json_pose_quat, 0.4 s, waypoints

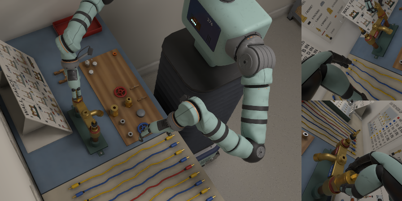R 563 -67 176, 0 -1 -100, 37 93 -1, 23, tips 13 21 104, 21 56 105, 5 57 105. L 410 254 245, 0 0 -100, -94 34 0, 81, tips 13 10 103, 18 -89 104, 3 -90 105. Base. Camera 813 694 1458, -32 -40 -86, -86 50 9
{"right": {"position": [0.563, -0.067, 0.176], "rotation": [0.001, -0.187, -0.982, 0.005], "gripper": 0.023, "thumb": [0.013, 0.021, 0.104], "index": [0.021, 0.056, 0.105], "middle": [0.005, 0.057, 0.105]}, "left": {"position": [0.410, 0.254, 0.245], "rotation": [0.001, 0.574, -0.819, -0.001], "gripper": 0.081, "thumb": [0.013, 0.010, 0.103], "index": [0.018, -0.089, 0.104], "middle": [0.003, -0.090, 0.105]}, "base": [0.000, 0.000, 0.000]}

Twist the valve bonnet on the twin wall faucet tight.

{"right": {"position": [0.563, -0.066, 0.177], "rotation": [0.003, -0.593, -0.805, 0.001], "gripper": 0.010, "thumb": [0.013, 0.031, 0.102], "index": [0.019, 0.052, 0.104], "middle": [0.005, 0.052, 0.104]}, "left": {"rotation": [0.000, 0.574, -0.819, -0.001]}}
